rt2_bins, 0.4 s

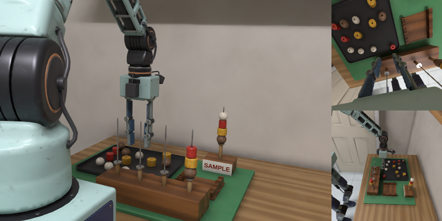R 536 94 971, 0 -1 -100, -2 -100 1, 41. Base. Camera -258 -327 1256, 90 39 -22, 40 -92 3

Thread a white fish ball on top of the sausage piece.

0 145 166 82 129 130 128 180 128 128 128
